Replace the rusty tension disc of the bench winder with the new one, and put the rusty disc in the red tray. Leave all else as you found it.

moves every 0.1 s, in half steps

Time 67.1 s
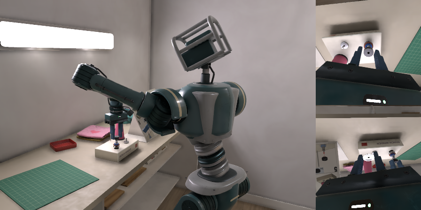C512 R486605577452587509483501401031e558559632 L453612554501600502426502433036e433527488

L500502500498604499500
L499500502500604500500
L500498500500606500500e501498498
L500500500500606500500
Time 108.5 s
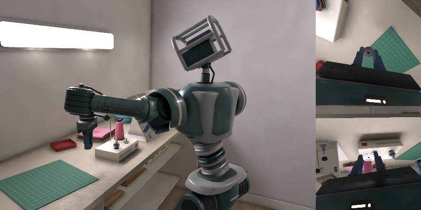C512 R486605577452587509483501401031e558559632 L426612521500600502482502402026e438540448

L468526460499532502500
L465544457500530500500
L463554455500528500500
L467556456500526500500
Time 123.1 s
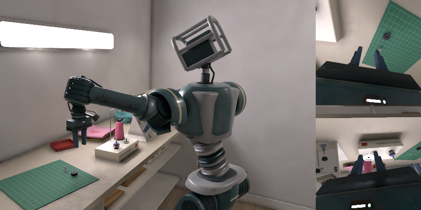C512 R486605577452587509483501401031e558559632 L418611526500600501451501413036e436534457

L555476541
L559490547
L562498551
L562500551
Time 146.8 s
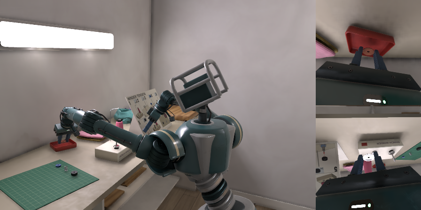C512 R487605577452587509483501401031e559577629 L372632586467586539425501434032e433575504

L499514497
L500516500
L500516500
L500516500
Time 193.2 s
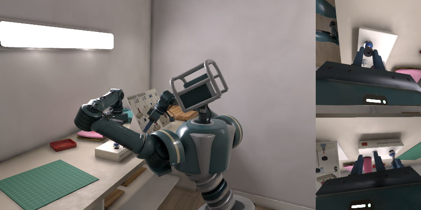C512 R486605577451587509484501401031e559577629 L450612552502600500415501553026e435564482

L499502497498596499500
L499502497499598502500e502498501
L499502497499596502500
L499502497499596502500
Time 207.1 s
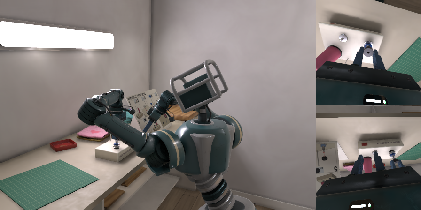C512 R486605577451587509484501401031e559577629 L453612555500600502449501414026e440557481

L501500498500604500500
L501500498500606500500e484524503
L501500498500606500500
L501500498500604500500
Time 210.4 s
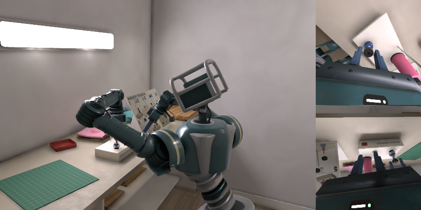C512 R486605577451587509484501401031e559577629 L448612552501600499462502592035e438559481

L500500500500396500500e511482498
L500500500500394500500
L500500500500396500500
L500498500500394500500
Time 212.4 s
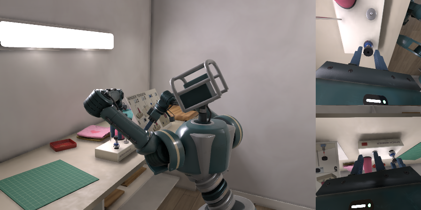C512 R486605577451587509484501401031e559577629 L450612558498600500585502447035e446549480

hold
hold
L502500501500500500500
hold
L500500500
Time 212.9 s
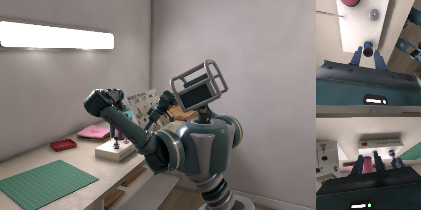C512 R486605577451587509484501401031e559577629 L450612558498600500587502451035e446549480

L500498500500500500493
hold
L500500500
L500500500500500500493
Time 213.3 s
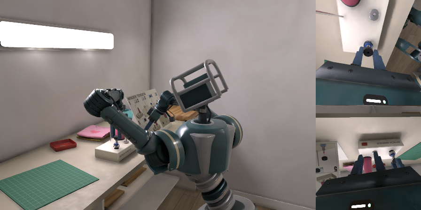C512 R486605577451587509484501401031e559577629 L450612558498600500587502451028e446549480

hold
hold
hold
L501500498500500500493
L501500498500500500504
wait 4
L500500500500522500500
L500500500500548500500
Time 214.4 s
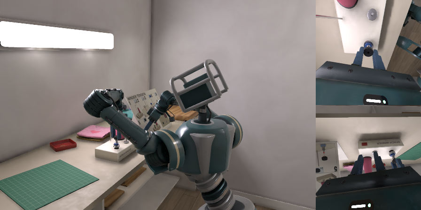C512 R486605577451587509484501401031e559577629 L450612558498600501581502442026e445549480

L500500500500574500500
L503500499500594500500e480524501
L503502499500604500500
L503502499500604500500
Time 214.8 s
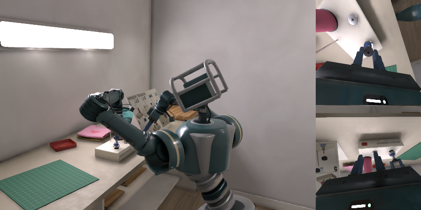C512 R486605577451587509484501401031e559577629 L452612557499600502525502403026e442554480

L503502499500604500500e482526502
L501502498500604500500
L501500498500604500500
L501500498500606500500e486522503
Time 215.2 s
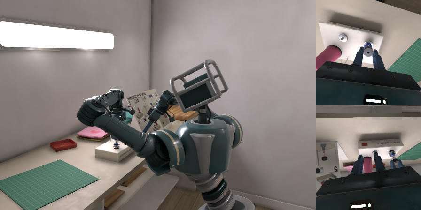C512 R486605577451587509484501401031e559577629 L453612555500600502450502414026e439558481

L501500498500606500500
L501500498500606500500
L501500498500604500500e488520504
L501500498498606499500
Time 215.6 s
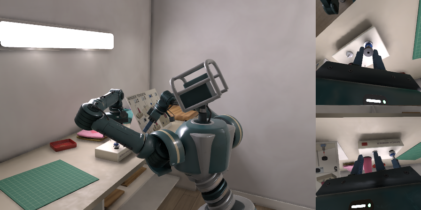C512 R486605577451587509484501401031e559577629 L452612553502600501403502475026e436562481

L501500498498606499500e497506501
L501500498500604500500
L501502498500604500500
L499502497500606500500e501496498
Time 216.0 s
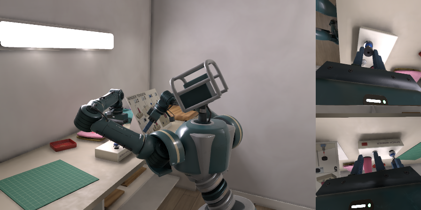C512 R486605577451587509484501401031e559577629 L450612552502600500414502551026e435564482

L499502497500606500500
L499502497499606502500e503496499
L499502497499606502500
L498502499499606502500
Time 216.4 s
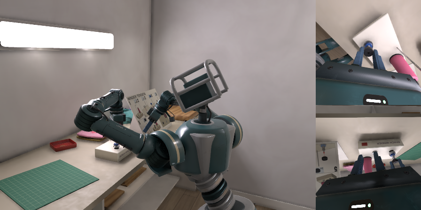C512 R486605577451587509484501401031e559577629 L448612553501600499475502597026e435564482

L498502499500604500500e503496499
L498502499500600500500
L498502499499582502500
L498502499500560500500
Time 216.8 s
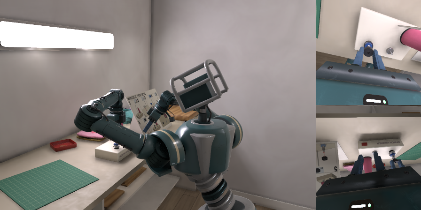C512 R486605577451587509484501401031e559577629 L447612554500600498541502591026e435564482

L498502499500532500500
hold
hold
L498502499500500500514
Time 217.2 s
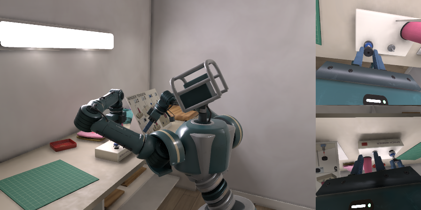C512 R486605577451587509484501401031e559577629 L447612555500600498549502587026e435564482

L498502499500500500509
hold
hold
hold
hold
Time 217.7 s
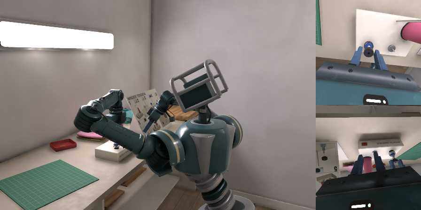C512 R486605577451587509484501401031e559577629 L447613555500600498549502587035e435565482

L500498500500478500500
L500498500500452500500
L502500501500426500500
L502500501500408500500
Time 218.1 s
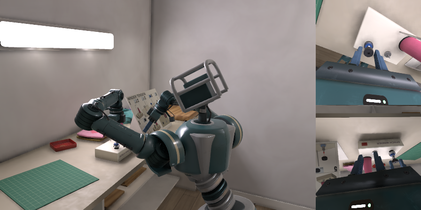C512 R486605577451587509484501401031e559577629 L447613554501600498510502599035e436562481

L500500500500396500500
L500500500500394500500
L500500500500396500500
L500500500500396500500e511482498
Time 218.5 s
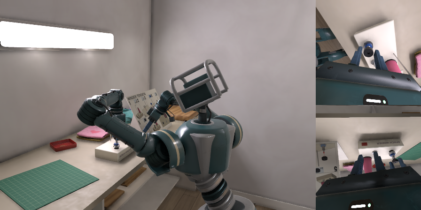C512 R486605577451587509484501401031e559577629 L449612552502600499437502578035e439557480

L500500500500396500500
L500500500500394500500
L500498500500394500500
L502500501500394500500e516478502
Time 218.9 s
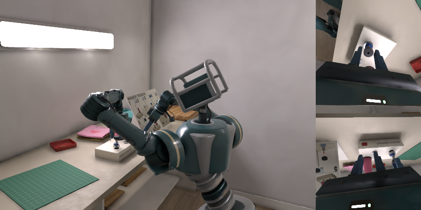C512 R486605577451587509484501401031e559577629 L452612552502600501401502510035e443553480

L500500500500394500500e504494501
L500500500500396500500
L500500500500396500500e500502500
L500498500500394500500
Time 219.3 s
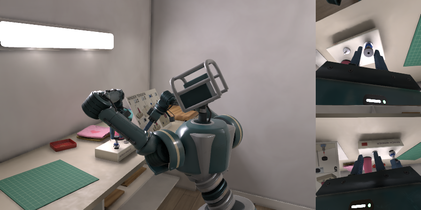C512 R486605577451587509484501401031e559577629 L453612554501600501423501437035e444551480

L498500499500394500500e498504499
L500498500500396500500e496504501
L500502500500396500500e496506501
L500500500500394500500e501498498
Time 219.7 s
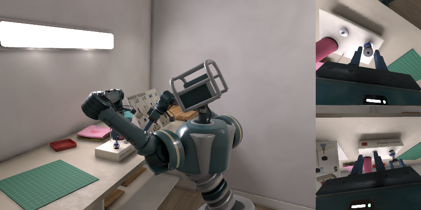C512 R486605577451587509484501401031e559577629 L453612556500600501480501402035e444551480

L500500500500394500500e501500498
L500500500502396501500e503496499
L500500500502394501500e501500498
L500498500500398500500
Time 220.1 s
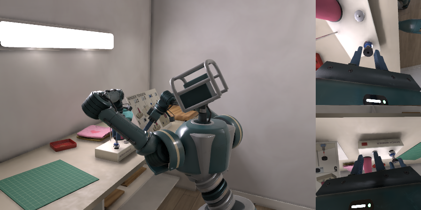C512 R486605577451587509484501401031e559577629 L451612558498600501563502423035e444551480

L500500500500418500500
L500500500500440500500e509488499
L501500498500468500500
hold
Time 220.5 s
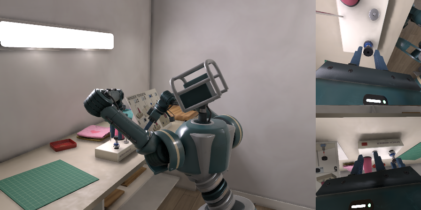C512 R486605577451587509484501401031e559577629 L450612558498600500587502451035e446549480

hold
L500500500500500500500
hold
L500500500500500500493
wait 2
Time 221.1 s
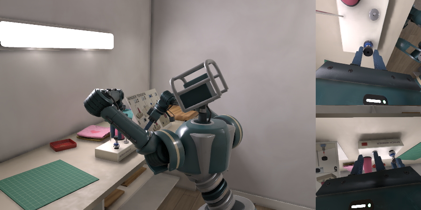C512 R486605577451587509484501401031e559577629 L450612558498600500587502451028e446549480

L500500500500500500493
hold
hold
hold
L502500501500500500493
L502500501500500500504
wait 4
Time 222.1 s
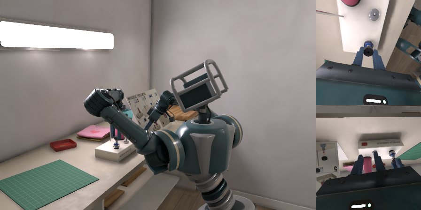C512 R486605577451587509484501401031e559577629 L450612558498600500587502451026e446549480

L502500501500522500500
L500500500500548500500
L500500500500574500500
L500502500500594500500
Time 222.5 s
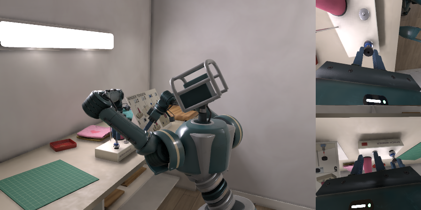C512 R486605577451587509484501401031e559577629 L451612558498600501567502426026e444550480

L502502501500604500500e478528501
L502502501500606500500
L503502499500606500500
L501500498500604500500e483524500
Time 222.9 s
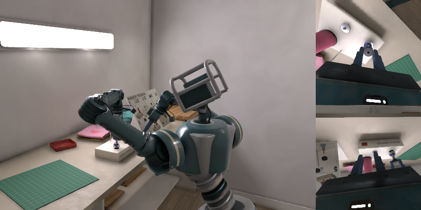C512 R486605577451587509484501401031e559577629 L452612556499600502486502401026e441555480

L501500498499604497500
L501500496498604499500
L501502496500604500500e487522502
L501502496498606499500
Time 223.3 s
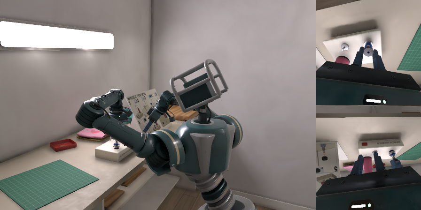C512 R486605577451587509484501401031e559577629 L453612555500600502427502432026e437560481

L501502496498606499500
L501502496498606499500e488522504
L499502496498606499500e493514502
L499502496498606499500
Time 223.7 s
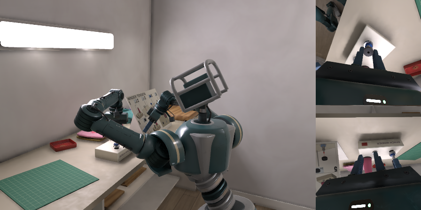C512 R486605577451587509484501401031e559577629 L451612553502600501401502514026e435564482

L499502496497604501500e500500500
L499502496497606501500e503494499
L498502495499606502500
L497502497499604502500e500500500
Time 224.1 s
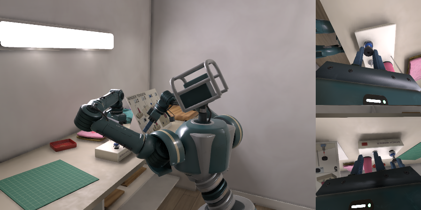C512 R486605577451587509484501401031e559577629 L449612552502600500440501580026e435564482

L497502497497604501500
L497502497499604502500
L497502497499604502500e503496499
L496502499500602500500
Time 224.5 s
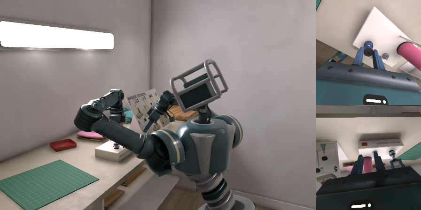C512 R486605577451587509484501401031e559577629 L448612554500600498513501599026e435564482

L496502499500582500500
L498502499499560502500
L498502499499532502500
L498502499500512500500
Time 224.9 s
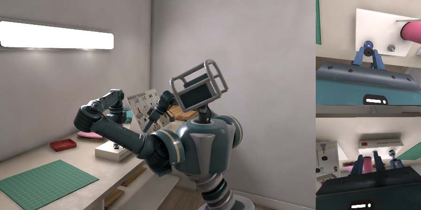C512 R486605577451587509484501401031e559577629 L447612555500600498549502587026e435565482

hold
hold
L498502499500498500515
L498502499500498500509
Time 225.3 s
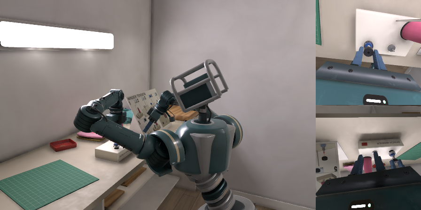C512 R486605577451587509484501401031e559577629 L447613555500600498549502587033e435565482

hold
hold
hold
hold
L500500500500480500500
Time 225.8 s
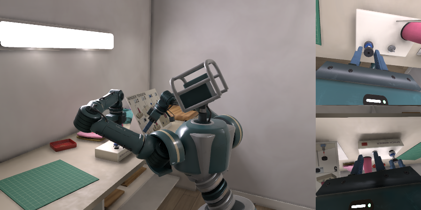C512 R486605577451587509484501401031e559577629 L447613555500600498549502587035e435565482

L500500500500454500500
L500500500500426500500
L500500500500406500500
L500498500500396500500e510484497
